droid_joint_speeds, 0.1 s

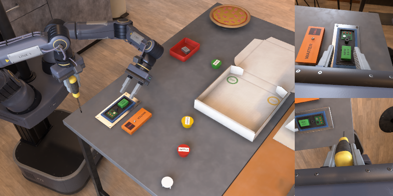R joints 27 22 65 85 -36 98 -120, 421 -174 238, 0 0 -100, -38 -93 0, 29. L joints 27 84 89 67 132 -83 -68, 544 2 71, -26 -78 -57, -95 32 0, 45. Torso joints 412. Camera 1039 -834 1085, -29 61 -74, 92 39 -4

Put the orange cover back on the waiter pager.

[-0.01, 0.01, -0.01, 0.00, -0.01, 0.00, 0.01, 1.00, -0.63, 0.08, -0.05, -1.30, -0.03, -0.43, -0.52, 0.35, 0.000]
